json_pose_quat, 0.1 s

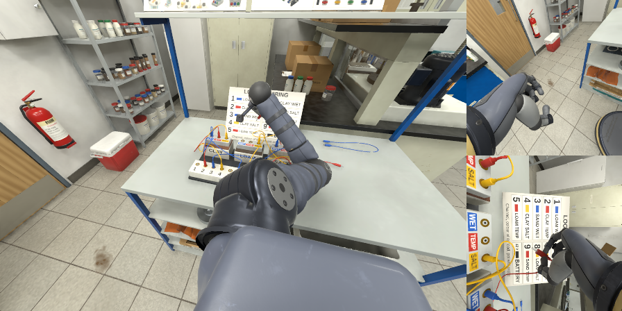R 95 -754 226, -47 -44 -77, 67 -75 1, 0, tips 17 36 106, 19 56 107, 7 45 63, -11 43 56, -22 42 51. L 499 298 244, -17 -30 -94, -86 51 -1, 14, tips 17 -27 107, 17 -68 108, 6 -43 74, -10 -41 66, -21 -39 60. Base. Head -76 42. Camera 70 -81 573, 18 -72 -67, -97 -24 0
{"right": {"position": [0.095, -0.754, 0.226], "rotation": [0.128, 0.879, 0.333, -0.317], "gripper": 0.000, "thumb": [0.017, 0.036, 0.106], "index": [0.019, 0.056, 0.107], "middle": [0.007, 0.045, 0.063], "ring": [-0.011, 0.043, 0.056], "little": [-0.022, 0.042, 0.051]}, "left": {"position": [0.499, 0.298, 0.244], "rotation": [0.150, 0.488, -0.855, 0.089], "gripper": 0.014, "thumb": [0.017, -0.027, 0.107], "index": [0.017, -0.068, 0.108], "middle": [0.006, -0.043, 0.074], "ring": [-0.010, -0.041, 0.066], "little": [-0.021, -0.039, 0.060]}, "base": [0.000, 0.000, 0.000], "head": [-1.331, 0.734]}

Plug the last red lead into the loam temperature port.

{"right": {"position": [0.101, -0.745, 0.218], "rotation": [0.155, 0.848, 0.331, -0.384], "thumb": [0.020, 0.053, 0.096], "index": [0.022, 0.039, 0.096]}, "left": {"thumb": [0.018, -0.027, 0.107]}, "head": [-1.328, 0.734]}
